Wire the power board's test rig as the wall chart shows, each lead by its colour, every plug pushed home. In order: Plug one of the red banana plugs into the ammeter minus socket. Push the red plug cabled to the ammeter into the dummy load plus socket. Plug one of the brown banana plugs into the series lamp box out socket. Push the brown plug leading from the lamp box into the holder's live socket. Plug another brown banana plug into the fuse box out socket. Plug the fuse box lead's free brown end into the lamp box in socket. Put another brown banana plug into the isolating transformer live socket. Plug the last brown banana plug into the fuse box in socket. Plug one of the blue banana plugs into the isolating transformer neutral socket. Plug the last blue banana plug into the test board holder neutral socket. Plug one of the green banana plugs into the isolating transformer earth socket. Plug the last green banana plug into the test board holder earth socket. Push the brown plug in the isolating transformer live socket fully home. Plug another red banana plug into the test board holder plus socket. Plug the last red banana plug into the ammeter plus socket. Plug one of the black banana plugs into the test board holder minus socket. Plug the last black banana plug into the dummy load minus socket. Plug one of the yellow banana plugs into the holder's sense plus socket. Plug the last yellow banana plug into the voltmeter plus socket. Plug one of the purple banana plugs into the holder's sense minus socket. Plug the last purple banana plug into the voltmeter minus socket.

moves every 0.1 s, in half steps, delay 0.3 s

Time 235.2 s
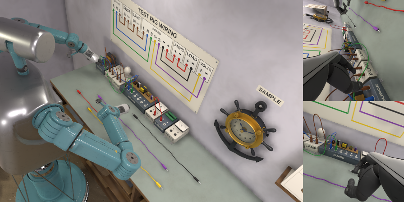C547 R488759464487592537585491553010t517529606i518565607m506543574e503716365 L446750555532582547417500556016t515475625i515431626m507457574e342693545

R465524491477492486500e497514547 L478494396500516500500
R467524492479492487500e496512549 L479504400498522501500
R469522492481492487500 L481512409498528501500
R477516494484494490500 L484514430500524500500
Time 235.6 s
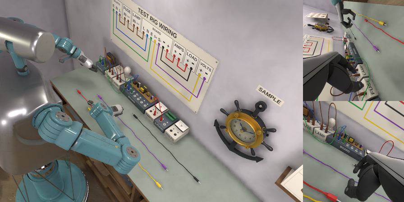C547 R481764462495598521579491560010t517529606i518565607m506543574e502720374 L441745534534582545420500560016t515475625i515431626m507457574e337693544

R483510496489496493500 L491510453500516500500
R490506498494498499500 L496506476
hold
L500500500
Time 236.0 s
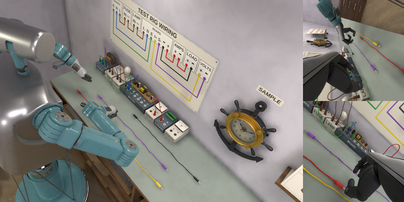C547 R475768459504600507575493565010t517529606i518565607m506543574e501722383 L437747515541583539431500573016t515475625i515431626m507457574e337694543

hold
R502502499
R502516499
R503532497
